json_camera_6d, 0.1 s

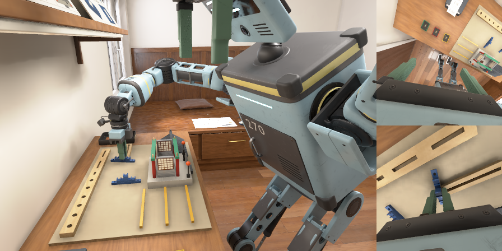R -265 120 986, 2 94 33, 11 -33 94, 15. L 18 -109 360, 1 94 34, -37 -31 88, 110. Base. Camera 478, -2 -94 -34
{"right": {"position": [-0.265, 0.120, 0.986], "rotation": [-0.994, -0.020, 0.109, 0.109, -0.335, 0.936], "gripper": 0.015}, "left": {"position": [0.018, -0.109, 0.360], "rotation": [-0.931, 0.135, -0.340, -0.365, -0.308, 0.878], "gripper": 0.110}, "base": [0.000, 0.000, 0.000]}

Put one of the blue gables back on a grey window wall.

{"right": {"position": [-0.265, 0.120, 0.985], "rotation": [-0.995, -0.018, 0.103, 0.103, -0.335, 0.937], "gripper": 0.000}, "left": {"position": [0.018, -0.109, 0.360], "rotation": [-0.931, 0.136, -0.340, -0.365, -0.308, 0.879], "gripper": 0.110}, "base": [0.000, 0.000, 0.000]}
